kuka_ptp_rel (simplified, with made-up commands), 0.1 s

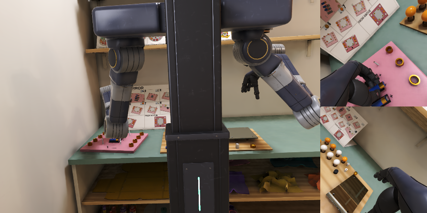R joints 88 44 -62 123 59 -86 -5, 418 -310 256, 14 3 -99, 96 26 14, 96, tips 15 -12 123, 21 106 124, 4 106 125, -13 107 122, -28 104 102. L joints 38 28 -18 80 21 -85 -28, 508 357 67, -20 3 -98, -96 17 21, 8, tips 15 -35 124, 24 -58 126, 6 -58 125, -10 -42 56, -22 -42 51. Torso joints 621. Base. Camera -778 53 460, 98 6 -20, 5 -100 -6

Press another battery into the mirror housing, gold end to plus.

L: PTP_REL {A1 0.27, A2 0.90, A3 0.28, A4 -1.32, A5 0.35, A6 0.25, A7 -0.74}
L: GRIP(0.0)
